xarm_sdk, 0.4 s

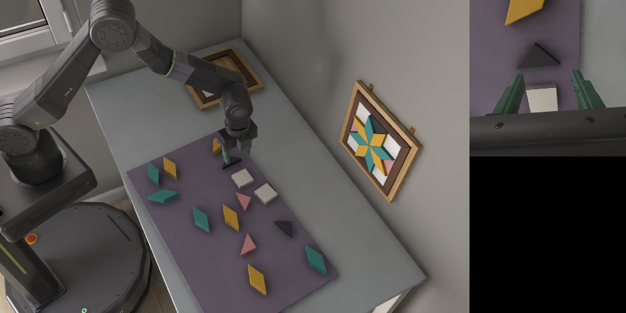R 516 -384 62, 0 0 -100, 97 -22 0, 60. Base. Camera -61 -997 1169, 41 44 -80, 73 -68 0
arm.set_servo_cartesian([516.4, -384.4, 62.1, 180.0, -0.2, 77.0])
arm.set_gripper_position(465)
base.move(0.0, 0.0, 0.0)

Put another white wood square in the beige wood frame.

arm.set_servo_cartesian([491.3, -435.1, 50.7, 179.9, -0.2, 77.5])
base.move(0.0, -0.2, 0.0)
